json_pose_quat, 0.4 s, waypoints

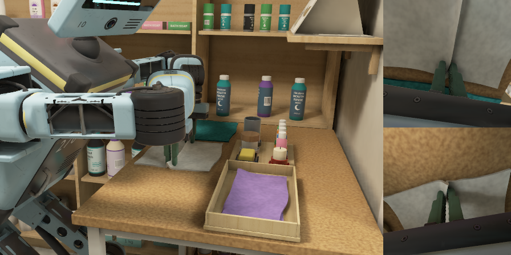R 357 70 16, 1 8 -100, -100 3 0, 7. L 362 275 16, 0 -9 -100, -100 3 -1, 8. Base. Camera 620 -892 397, -20 94 -27, 98 22 2
{"right": {"position": [0.357, 0.070, 0.016], "rotation": [0.030, -0.696, 0.717, 0.026], "gripper": 0.007}, "left": {"position": [0.362, 0.275, 0.016], "rotation": [0.030, 0.695, -0.717, 0.034], "gripper": 0.008}, "base": [0.000, 0.000, 0.000]}

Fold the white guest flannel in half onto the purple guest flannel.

{"right": {"position": [0.357, 0.070, 0.028], "rotation": [0.029, -0.696, 0.717, 0.027], "gripper": 0.008}, "left": {"position": [0.363, 0.276, 0.028], "rotation": [0.032, 0.695, -0.718, 0.032]}}
